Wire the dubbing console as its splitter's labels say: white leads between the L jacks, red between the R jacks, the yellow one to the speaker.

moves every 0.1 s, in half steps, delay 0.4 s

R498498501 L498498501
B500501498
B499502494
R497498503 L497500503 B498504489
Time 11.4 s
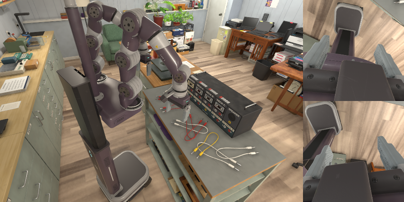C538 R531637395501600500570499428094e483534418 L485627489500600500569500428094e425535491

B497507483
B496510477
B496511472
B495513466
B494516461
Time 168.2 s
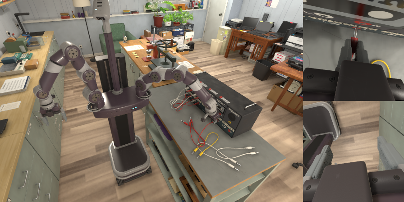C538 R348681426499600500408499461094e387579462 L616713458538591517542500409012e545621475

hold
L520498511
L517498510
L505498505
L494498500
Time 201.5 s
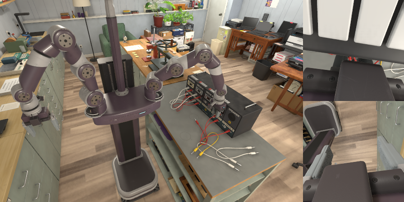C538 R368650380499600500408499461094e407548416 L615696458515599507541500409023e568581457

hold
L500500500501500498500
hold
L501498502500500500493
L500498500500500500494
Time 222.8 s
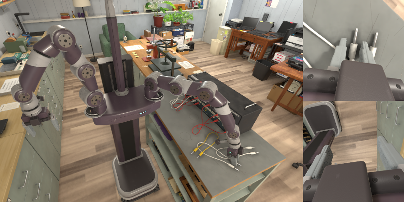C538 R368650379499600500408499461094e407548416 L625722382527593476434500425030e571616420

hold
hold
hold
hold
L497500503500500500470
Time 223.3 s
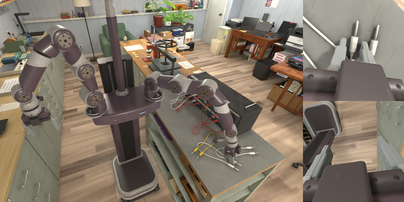C538 R368650379499600500408499461094e407548416 L623722384527593476434500425030e571614421

hold
hold
hold
L500496500
L498474501500498500500
L499444502500496500500
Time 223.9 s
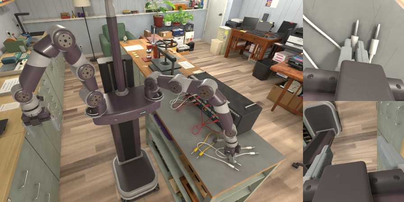C538 R368650380499600500408499460094e407548416 L623722384527593477434500425012e571614421

L497412511500484500500
L495392520500470500500
L491386534500460500500
L488398547502454501500
L485428566502448501500
L482460584502446499500
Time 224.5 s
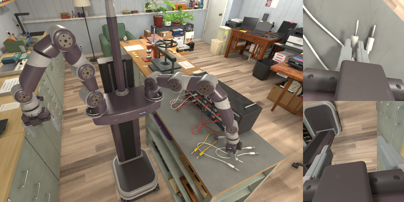C538 R368650379499600500408499461094e407548416 L623709385529593479441500419012e567599422

L477484598502446499500
L476494608502444499500
L473498613502444499500
L470498618502446499500
Re500502500 L470498623500450500500e502474545
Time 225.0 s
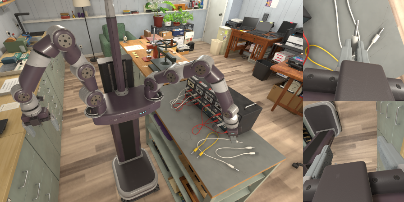C538 R368650379499600500408499461094e407548416 L619690401535593493482499402012e560581429

L470498624500456500500e504476551
L470502624502466499500e503482555
L470506623502478499500e504488559
L470516618501488498500e512498565
L475532606
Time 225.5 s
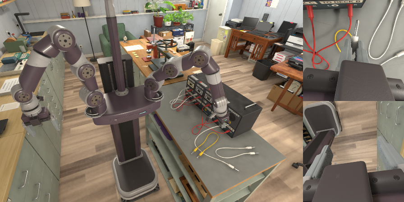C538 R368650379499600500408499461094e407549416 L611690432534594509529499404012e560574441

L486570568
Re500498500 L498598530e533588516
Re500496500 L502596508e522592504
Re500496500 L502570499e509570502
L499536498
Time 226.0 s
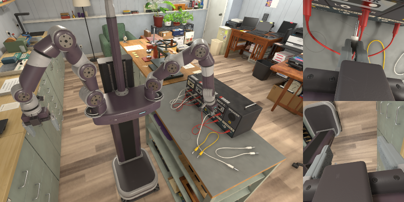C538 R368650380499600500408499461094e408549416 L604695462532594514542500409012e564578456

L498512501
hold
hold
hold
hold
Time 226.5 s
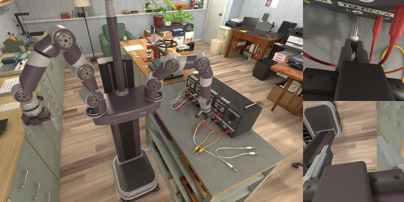C538 R368650380499600500408499461094e407548416 L604714464532594515542500409012e568593457

hold
L508496508
L516496514
L518498514
L517498510
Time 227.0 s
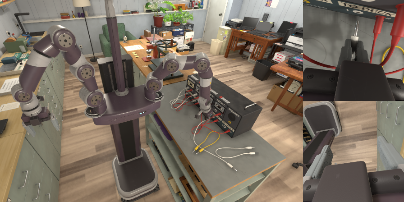C538 R368650380499600500408499461094e407548416 L604714464532594515542500409012e568593457

L510498506
hold
hold
L510498506
Re500498500 L520498511e500506508
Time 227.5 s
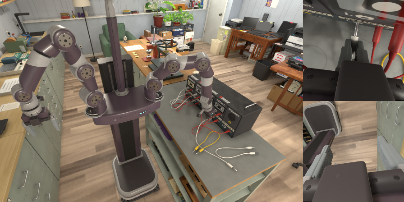C538 R368650380499600500408499461094e407548416 L608714467532594515542500409012e569593459

L527498513
L534498518
L534498520
L539498520
L534498518
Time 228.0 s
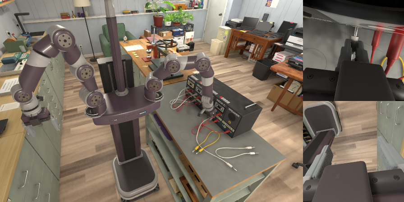C538 R367651379500600500408499461094e407548416 L611714467531594514542500409013e570594461

hold
hold
L520498511
L508498506
L496498499
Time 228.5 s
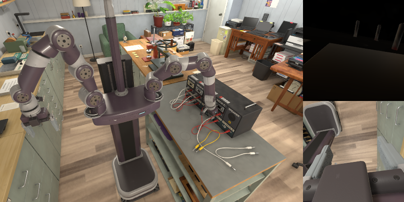C538 R367651379500600500408500461094e407548416 L614714469530594513542499409013e572595462

L494498500
L494498500
hold
hold
L494498500502500499514
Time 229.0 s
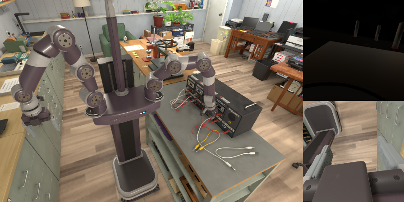C538 R368650380499600500408499460094e407548416 L614714469532594514542500409013e570594461

hold
hold
hold
L498494501
L489472499
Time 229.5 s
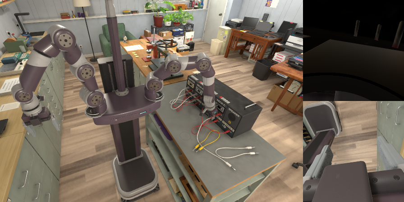C538 R368650380499600500408499460094e407548416 L613714469532594515542500409027e570595461

L482452495
Re499500498 L482464497e474472497
Re500498500 Le473498501
Re499500498 Le475510501
Re499500498 L498500501e477510500
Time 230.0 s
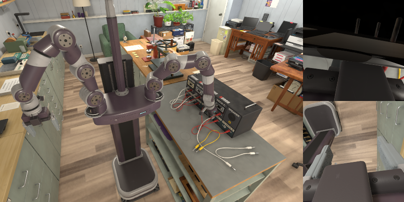C538 R368650380499600500408499461094e407548416 L611708468532593515542500409027e568589461

Re498500501 Le477510500
Re498500501 L496500499e477510500
Re498500501 L496498499501500502500e477512500
Re498500501 Le475514501
Re498500501 L498500499e475514501
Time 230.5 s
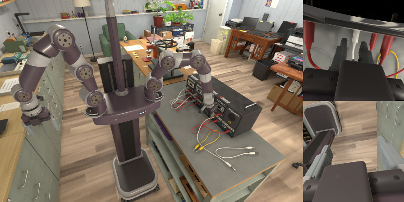C538 R368650380499600499408499461094e407548416 L610707468533593515542500409027e561591461

Re500500500 L496500499e473516501
L494488500499502502503e474502503
Re502500501 L481450497496510507500e479452508
Re500498500 L472416495495518512500e494406510
Re501498498 L484414486495530518500e517400508
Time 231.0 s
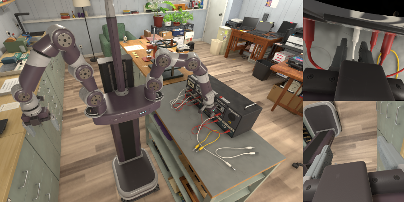C538 R368650380499600500408499461094e407548416 L610707468533593515542500409027e554594461

L499432475494538522500
L511444466495544526500
L516444460495550528500
L513446457497552526500
L505452457500552523500
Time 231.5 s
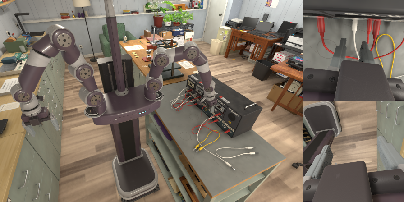C538 R368650380500600500408499461094e407548416 L607689466524597506522501402030e554576462

L494462456503554518500
L487472454502554514500
L480484451502556508500
L474494449501556502500
L469498446500556500500
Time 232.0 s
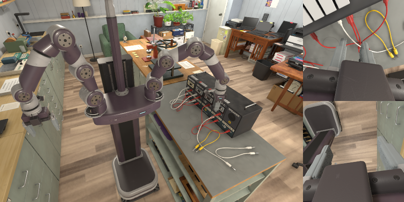C538 R368650380499600500408499461094e407548416 L609677454504600500474500403030e556572459

L467498449500554500500
L466500451501554502500
L465498449498556501500
L465500449498556501500
L466498451500554500500
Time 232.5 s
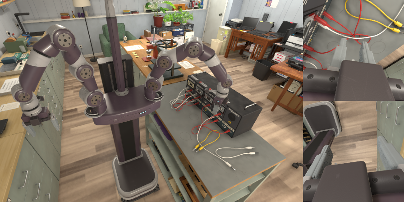C538 R368650380499600500408499461094e407548416 L602675440501600500429501429030e552570452

L464500452500554500500
L462504454498556501500
L464512458494554502500
L467524462492554502500
L468540467488554501500
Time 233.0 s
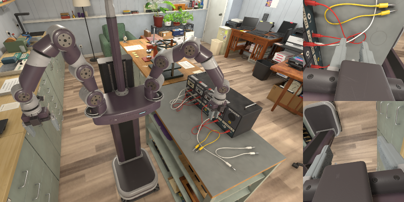C538 R368650380499600500408499461094e407548416 L593675427501600501403501475030e547568445

L472554473484552502500
L475566478481552505500
L479574483477552508500
L479580485478552510500
L479578485478548510500
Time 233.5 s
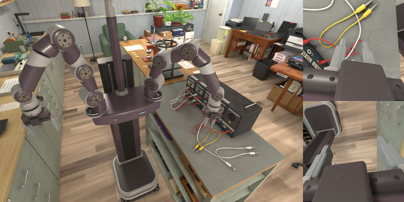C538 R368650379499600500408499461094e407548416 L584684417498600493403500526030e547571440

L480568489482542511500
L485552492488532508500
L493528496493518504500
L496508499496506501500
hold
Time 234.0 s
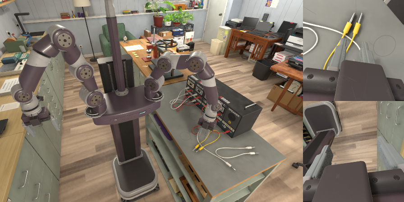C538 R368650380499600500408499461094e407548416 L578704412481596480425499566030e558588438

hold
L496516501500500500494
L494534500500500500488
L492540500
L492538500502502499500
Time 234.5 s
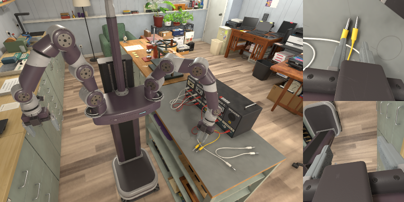C538 R368650380499600500408499461094e407548416 L577708412478595479431500572030e560592438

L494530502
L498522501499500498500
L499520502
L501520502
L500516500
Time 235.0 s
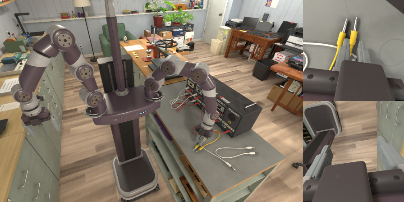C538 R368650379499600500408499461094e407548416 L575718412477595480432499573018e563599436

L500510500
L498504501
hold
hold
L498502501500500500483
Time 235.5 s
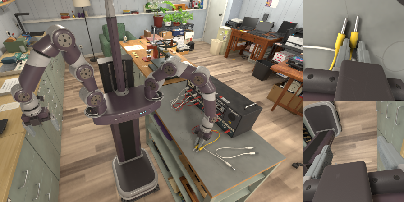C538 R368650380499600500408499461094e407548416 L575722412478595479432500573018e564603435

hold
hold
hold
L500498500
L500476500500498500500
L501446502501494502500
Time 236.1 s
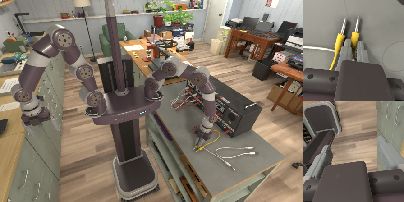C538 R368650380499600500408499461094e407548416 L575722412478595480431500573012e564603435

L500418508501478502500
L498404517501460504500
L500404523502450506500
L501414527502448508500
L503434532502446508500
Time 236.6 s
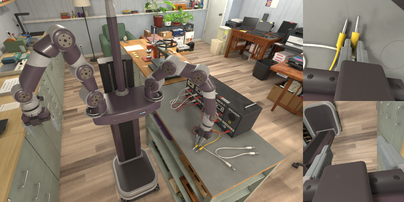C538 R368650379499600500408499461094e407548416 L576715412479595479429500570012e560594438

L506450538502446506500
L506468546502446506500
L506484552502448506500
L508494558500448506500
L508498560500446506500
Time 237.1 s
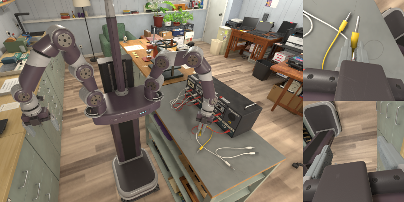C538 R368650380499600500408499461094e407548416 L576693419487595471404496529012e551577448

L508500560499446504500
L510502559499448504500
L508502560499448504500
L508500560499446504500
L510500559499446502500
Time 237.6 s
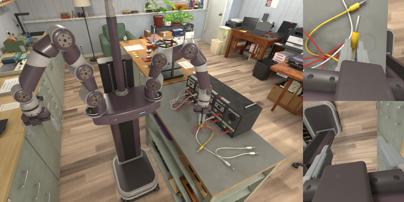C538 R368650380499600500408499461094e407548416 L579690434498594467403491479012e548573458

L508502560497448503500
L508500560497448503500
L508500558497446503500
L510500558497448503500e493500527
L510500559497448503500e495500526
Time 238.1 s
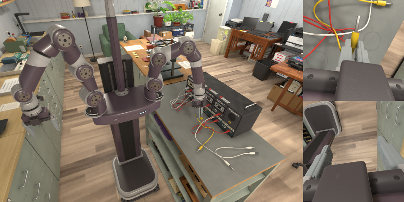C538 R368650380499600500408499461094e407548416 L581690450512594467425487435012e545573468

L508502560497446503500e490500524
L508502558498448501500e489502522
L510500559498448499500
L510498559496448499500
L508498560496446499500
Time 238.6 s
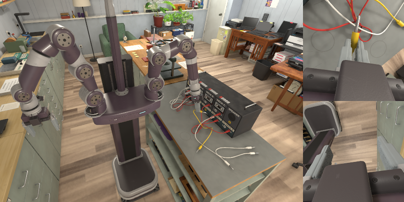C538 R368650380499600500408499461094e407548416 L583691466524593472466482408012e542573475

L508502558496446499500
L512516553498448499500
L516534543498454499500
L522568513499470498500
L524596481500488500500
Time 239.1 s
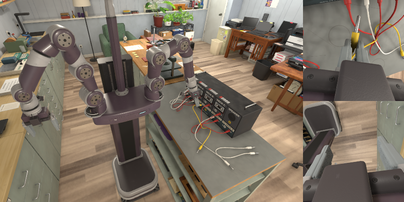C538 R368650380499600500408499461094e407548416 L585691483536592484515478404012e539575480

L519590470
L513564473
L506534484
hold
hold
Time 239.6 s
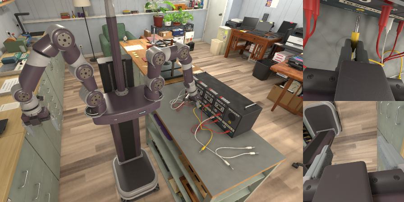C538 R368650380499600499408499461094e407548416 L590708487539592493541476412012e543593480

hold
hold
hold
L501500498
hold
